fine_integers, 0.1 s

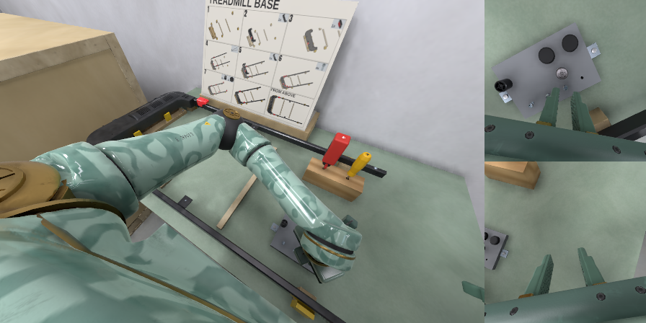R 405 -354 153, 43 25 -87, 51 -86 1, 40. L 312 -66 62, 13 -11 -98, -65 -76 0, 20. Base. Head 32 50. Camera 146 41 553, 54 34 -77, 53 -85 0
40451,-35446,15308,-28165,-7662,-7499,4019,31180,-6552,6169,28811,-10587,2543,1977,0,0,0,5596,8726

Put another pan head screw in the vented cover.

40451,-35437,15310,-28167,-7663,-7498,4019,31412,-6695,4631,28869,-10612,2434,1977,-2,-18,-1,5582,8733
